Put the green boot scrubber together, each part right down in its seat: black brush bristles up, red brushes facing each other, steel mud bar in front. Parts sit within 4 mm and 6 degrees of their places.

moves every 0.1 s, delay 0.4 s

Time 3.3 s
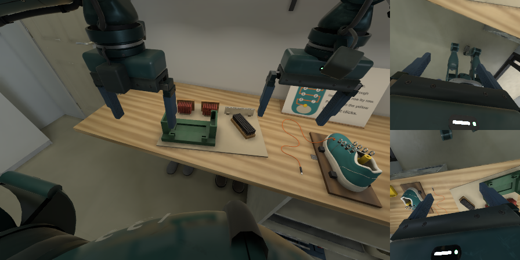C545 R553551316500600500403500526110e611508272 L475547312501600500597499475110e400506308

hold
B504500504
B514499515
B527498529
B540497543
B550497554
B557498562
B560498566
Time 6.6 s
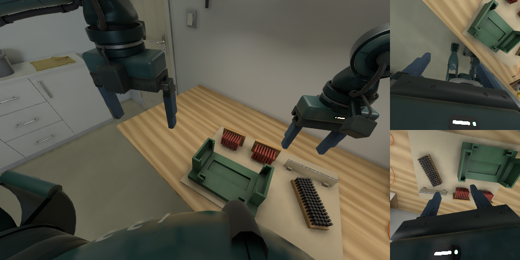C545 R568572309500600500402500521070e624521260 L475547312501600500597499475110e400506308

R528539488500497500500
R527538489500497500500
R522532491e504508482
R517526493e503504487
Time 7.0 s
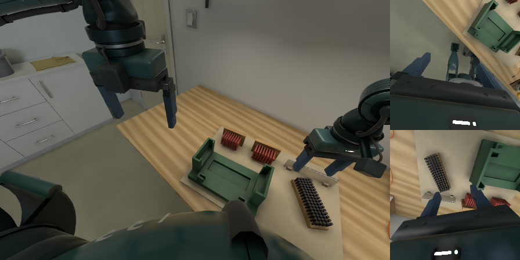C545 R580589304500600500401500516070e630530249 L475547312501600500597499475110e400506308

R510518496
R504513498500499500500
hold
hold
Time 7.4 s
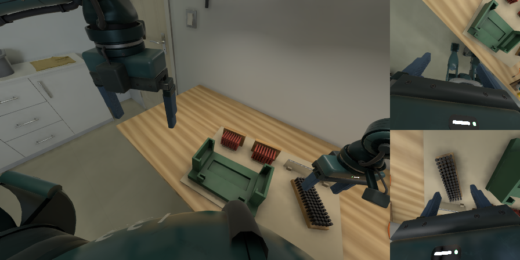C545 R590604299500600500401500512070e633536239 L475547312501600500597499475110e400506308

R499500500
hold
R500500500
hold
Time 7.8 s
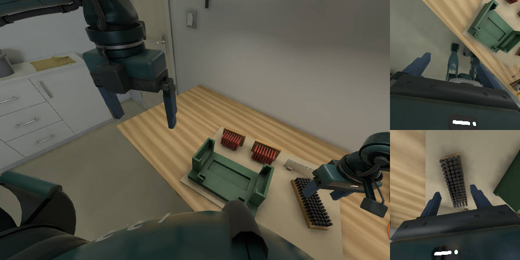C545 R594611298500600500401500511070e633537237 L475547312501600500597499475110e400506308

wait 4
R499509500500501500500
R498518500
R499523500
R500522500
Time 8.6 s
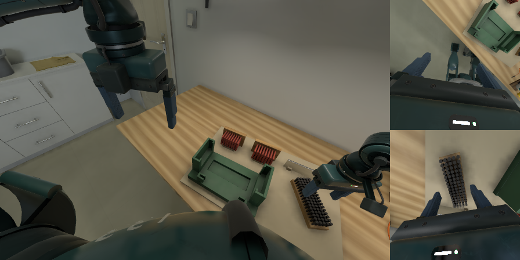C545 R594611298500600500401500511070e633537237 L475547312501600500597499475110e400506308

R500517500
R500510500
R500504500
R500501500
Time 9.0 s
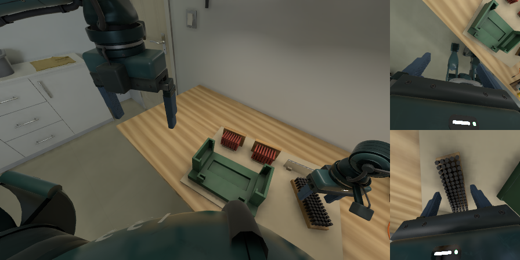C545 R593619298500600500401500512070e633539239 L475547312501600500597499475110e400506308

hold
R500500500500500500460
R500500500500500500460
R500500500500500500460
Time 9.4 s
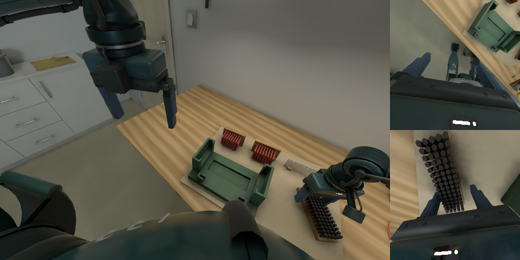C545 R593622298500600500401500512070e633541240 L475547312501600500597499475110e400506308

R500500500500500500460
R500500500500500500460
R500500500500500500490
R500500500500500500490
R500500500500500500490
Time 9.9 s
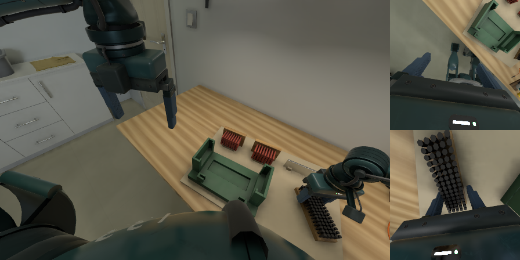C545 R593623298500600500401500512054e633541240 L475547312501600500597499475110e400506308

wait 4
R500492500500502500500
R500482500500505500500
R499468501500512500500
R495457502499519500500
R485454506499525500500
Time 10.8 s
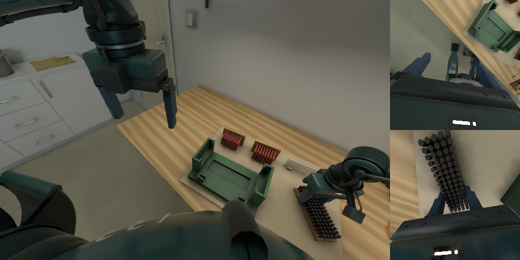C545 R593623298500600500401500512046e633541240 L475547312501600500597499475110e400506308

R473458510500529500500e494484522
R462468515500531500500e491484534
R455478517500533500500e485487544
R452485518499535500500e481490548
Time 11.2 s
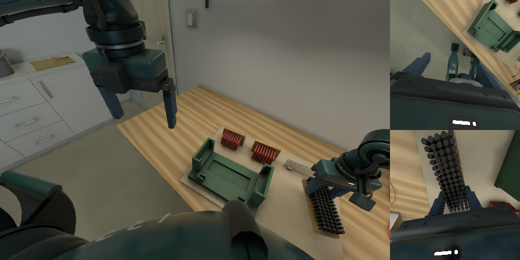C545 R592610298500600500404500530045e633538238 L475547312501600500597499475110e400506308

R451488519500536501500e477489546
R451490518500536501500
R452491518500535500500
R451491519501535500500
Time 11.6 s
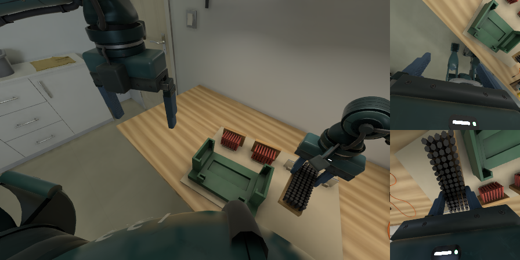C545 R575595305501600500433501574045e629532252 L475547312501600500597499475110e400506308

R451494518501535500500
R452501518500534501500
R455513517500532501500
R469530512501529500500
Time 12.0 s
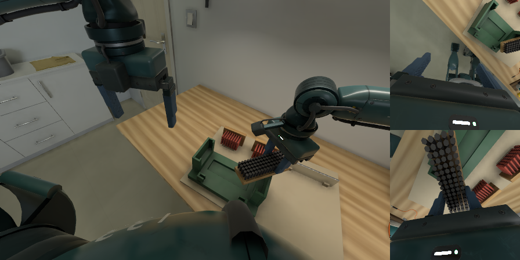C545 R554590313501600499480501598045e618527272 L475547312501600500597499475110e400506308

R484543506501526500500
R494544502501521501500e493520507
R500539500500515500500e496518504
R501527500500508500500e498512502
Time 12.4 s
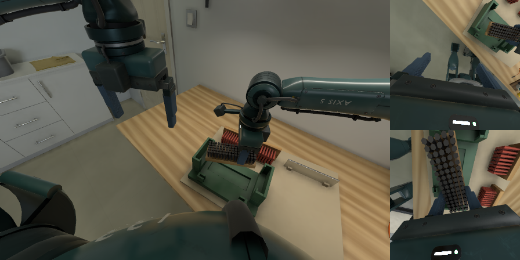C545 R534593321501600499529501596045e602526287 L475547312501600500597499475110e400506308

R501517499
R500507500
R501505499
hold
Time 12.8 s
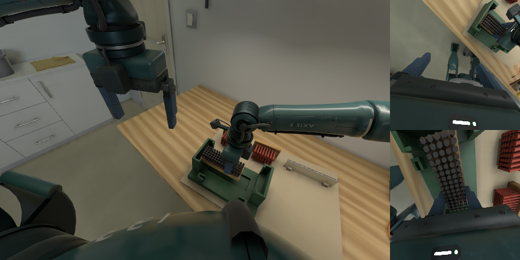C545 R531609322500600500553500585045e596535292 L475547312501600500597499475110e400506308

hold
hold
hold
hold
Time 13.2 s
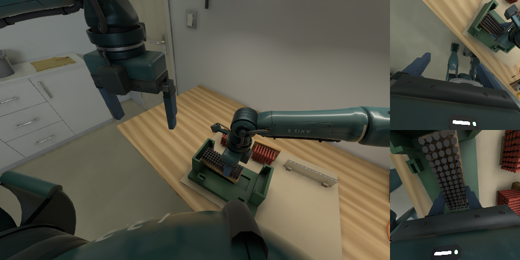C545 R531614322499600500556500583045e596537292 L475548312501600500597499475110e400506308

R503498498499499498500
R506495496498499497500
R508493495497499497500
R510494494497500496500
R512496493497500496500
R511498493497500496500
R509501495498500497500
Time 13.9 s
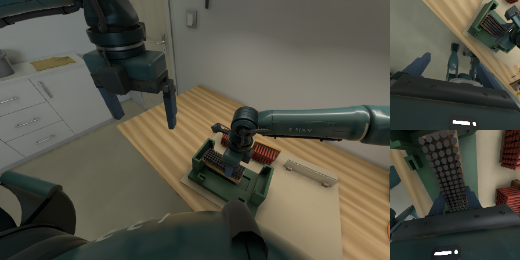C545 R533613321502600498555500584045e597537292 L475548312501600500597499475110e400506308

R506505496499499498500
R503508498
R501509499
R500506500
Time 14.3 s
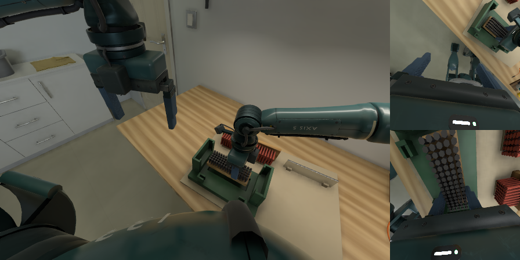C545 R537611318508600494555501584045e598535291 L475548312501600500597499475110e400506308

hold
hold
hold
R500500500
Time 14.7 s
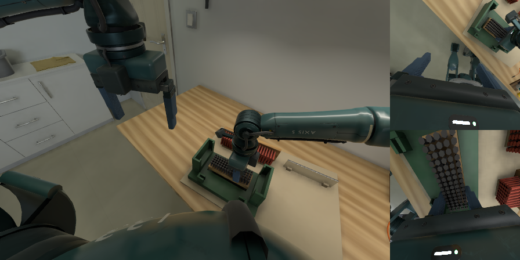C545 R539615317509599493554501584045e598536291 L475548312501600500597499475110e400506308

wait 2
R500501501500501500500
R499503501501501501500
R499505500
R500506500
R500506500
R500506500
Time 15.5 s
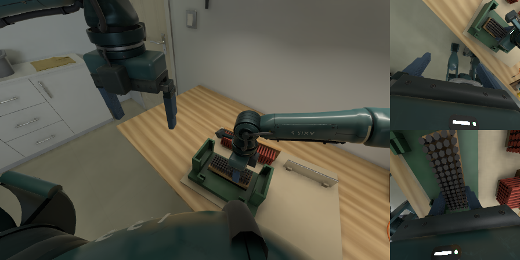C545 R539615318509599493555501584045e598537291 L475548312501600500597499475110e400506308

R500506500
R500507500
R500506500
R500504500
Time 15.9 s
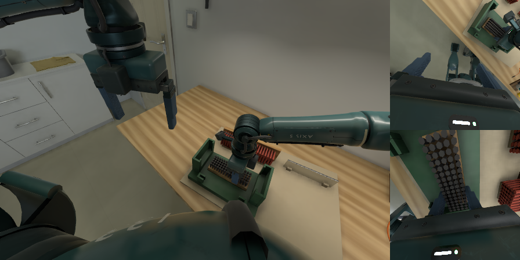C545 R538618317508599494555500584045e598538291 L475548312501600500597499475110e400506308

hold
hold
R500501500500500500517
hold
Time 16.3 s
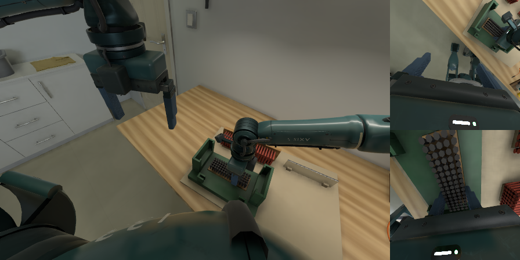C545 R539621318508599494555500584045e597540291 L475548312501600500597499475110e400506308

hold
hold
hold
hold
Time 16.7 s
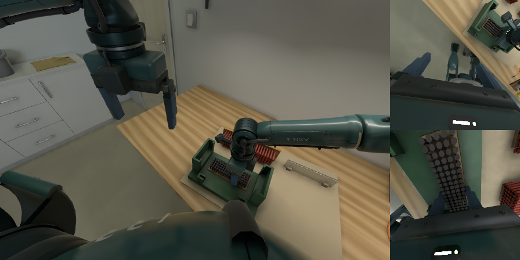C545 R539621318509599494555500584051e597540291 L475548312501600500597499475110e400506308

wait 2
R500494500
R500487500
R500478503500500501500
R501472509500500501474
R503473522501500501500
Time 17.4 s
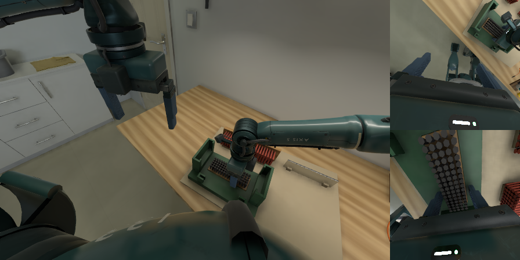C545 R539621318509599494555500584062e597540291 L475548312501600500597499475110e400506308

R504479536501500502500
R505486545501500502500
R506491549502500502500
R506495548502500502500
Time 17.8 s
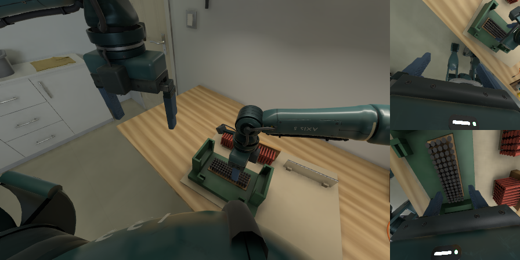C545 R539611321507600495555500584057e598536291 L475548312501600500597499475110e400506308

R506496549502500503500
R506497548502500503500
R506498546503500502500
R505499539
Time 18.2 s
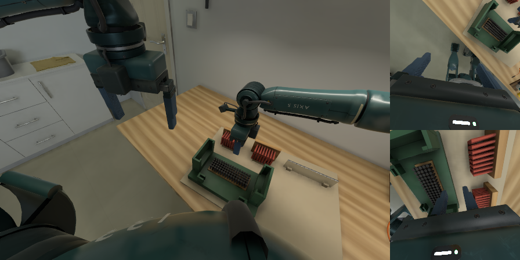C545 R541605340504600497555500583036e594534293 L475548312501600500597499475110e400506308

R504502530502500501500
R502506517
R501508506
R500506501
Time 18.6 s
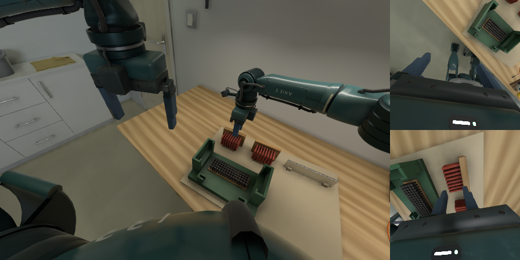C545 R544603358501600498555501583036e584537298 L475548312501600500597499475110e400506308

R500502501
hold
R500500500
hold
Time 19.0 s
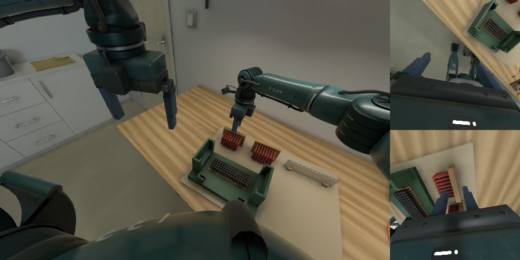C545 R545606367500600500555500583036e577540300 L475548312501600500597499475110e400506308

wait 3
R500505500
R500510501
R500513501500500499500
R500513500
R500509500
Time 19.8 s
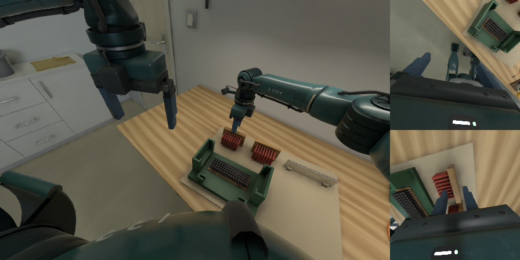C545 R545606367500600500555500583036e577540300 L475548312501600500597499475110e400506308

R500505500
hold
hold
R500500500500500500464
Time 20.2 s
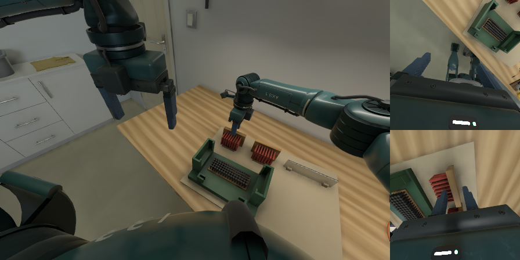C545 R545611367501600500555499583036e576543300 L475548312501600500597499475110e400506308

hold
hold
hold
hold
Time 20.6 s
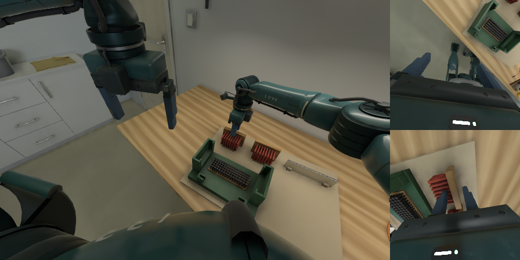C545 R545612367501600500555499583036e576543300 L475548312501600500597499475110e400506308

hold
hold
hold
R500493500
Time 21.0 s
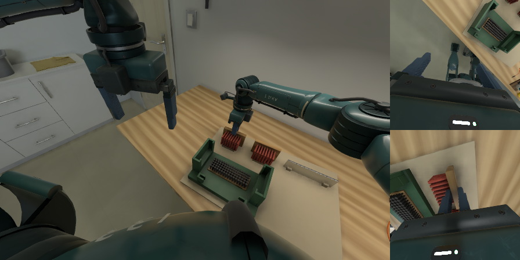C545 R545612367501600500555499583015e576543300 L475548312501600500597499475110e400506308

R499484499500497500500
R498470498500487500500
R495459496500478500500
R490457491500471500500
R485460486500468500500
